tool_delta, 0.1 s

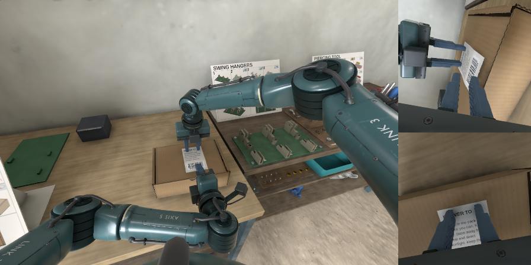R -25 441 450, -3 99 12, 98 0 20, 31. L 0 425 330, -23 26 94, 7 96 -26, 15. Base. Camera 539, 0 63 78, 100 0 0

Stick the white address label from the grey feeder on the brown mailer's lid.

R500500504501500500499 L499511478482501501497
